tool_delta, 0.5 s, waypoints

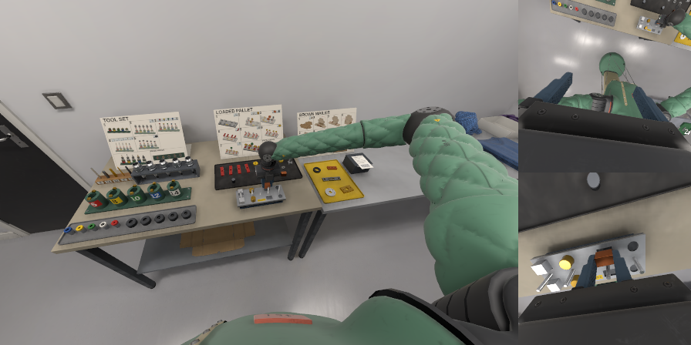R 41 662 570, 0 100 0, 98 0 18, 29. L -320 -130 225, 0 100 0, 98 0 17, 110. Base. Head -10 45. Camera 740, 0 71 70, 100 0 0

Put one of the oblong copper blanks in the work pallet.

R498500510500499500471 L502499501 B500500500
